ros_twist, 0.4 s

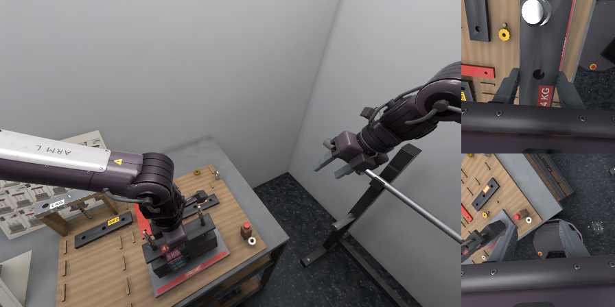R 469 -295 355, 21 32 -92, -15 -92 -36, 58. L 385 125 203, 7 4 -100, -90 -42 -8, 50. Base. Camera 138 -7 761, 71 -5 -70, -7 -100 0

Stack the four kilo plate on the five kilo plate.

right_twist: {linear: {x: 0.000, y: 0.000, z: 0.000}, angular: {x: 0.00, y: 0.00, z: 0.00}}
right_gripper: {position: 0.058}
left_twist: {linear: {x: 0.001, y: 0.001, z: -0.108}, angular: {x: 0.00, y: 0.00, z: 0.00}}
left_gripper: {position: 0.040}
cmd_vel: {linear: {x: 0.000, y: 0.000}, angular: {z: 0.000}}
